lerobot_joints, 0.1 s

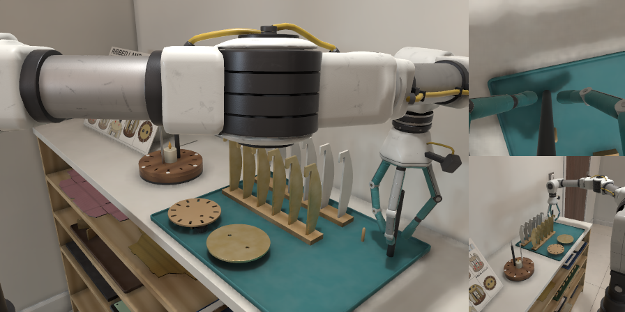R joints 95 49 -101 53 -84 83 41, 664 -430 54, 0 -1 -100, -79 62 -1, 27, tips 0 -20 199, 17 10 199, -18 10 200. Torso joints 341. Base. Camera 59 -778 478, 54 75 -39, 81 -58 -1
{"j1.pos": 95.3, "j2.pos": 49.4, "j3.pos": -101.5, "j4.pos": 52.7, "j5.pos": -83.5, "j6.pos": 83.3, "j7.pos": 41.0, "grip.pos": 16, "thumb_x.pos": 0.0, "thumb_y.pos": -19.9, "thumb_z.pos": 199.0, "index_x.pos": 17.3, "index_y.pos": 10.2, "index_z.pos": 199.3, "middle_x.pos": -17.6, "middle_y.pos": 10.2, "middle_z.pos": 199.6, "t1.pos": 340.9, "forward.pos": 0.0, "left.pos": 0.0, "turn_left.pos": 0.0}

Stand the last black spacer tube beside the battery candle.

{"j1.pos": 95.2, "j2.pos": 49.4, "j3.pos": -101.4, "j4.pos": 52.7, "j5.pos": -83.5, "j6.pos": 83.3, "j7.pos": 40.9, "grip.pos": 15, "thumb_x.pos": 0.0, "thumb_y.pos": -18.0, "thumb_z.pos": 199.0, "index_x.pos": 15.4, "index_y.pos": 9.3, "index_z.pos": 199.3, "middle_x.pos": -15.6, "middle_y.pos": 8.7, "middle_z.pos": 199.6, "t1.pos": 340.9, "forward.pos": 0.0, "left.pos": -0.1, "turn_left.pos": 0.0}
